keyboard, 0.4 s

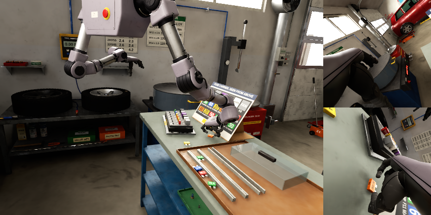R 320 492 1118, 22 90 38, -74 -10 67, 22, tips 15 21 108, 23 72 110, 5 43 74, -11 40 66, -27 38 60. L -174 198 1527, 24 88 41, -64 46 -61, 96, tips 15 12 123, 26 -105 124, 5 -106 125, -16 -106 122, -40 -102 103. Base. Camera 508, 2 29 96, 100 -5 0

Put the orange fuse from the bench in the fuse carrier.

R> a2 f13 w1 middle 0 1 0
